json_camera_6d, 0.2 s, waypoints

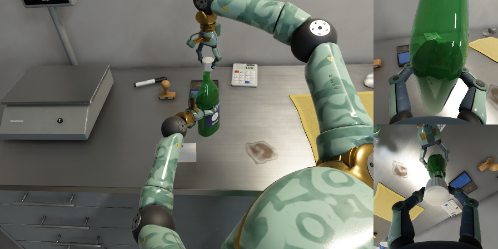R 58 -163 747, 6 73 68, -70 -45 55, 25, tips 0 -17 95, 0 19 96. L 59 -63 840, 53 -43 73, 85 32 -43, 47, tips 0 33 96, 0 -25 96. Camera 638, -7 -73 -68
{"right": {"position": [0.058, -0.163, 0.747], "rotation": [-0.709, 0.512, -0.485, -0.702, -0.450, 0.552], "gripper": 0.025, "thumb": [0.000, -0.017, 0.095], "index": [0.000, 0.019, 0.096]}, "left": {"position": [0.059, -0.063, 0.840], "rotation": [0.046, -0.844, -0.534, 0.846, 0.317, -0.428], "gripper": 0.047, "thumb": [0.000, 0.033, 0.096], "index": [0.000, -0.025, 0.096]}}

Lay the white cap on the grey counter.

{"right": {"position": [0.089, -0.171, 0.742], "rotation": [-0.733, 0.497, -0.464, -0.678, -0.473, 0.563], "gripper": 0.010, "thumb": [0.000, 0.014, 0.074], "index": [0.000, -0.023, 0.061]}, "left": {"position": [0.057, -0.065, 0.838], "rotation": [0.047, -0.846, -0.532, 0.847, 0.316, -0.427], "gripper": 0.032, "thumb": [0.000, 0.009, 0.092], "index": [0.000, 0.005, 0.086]}}
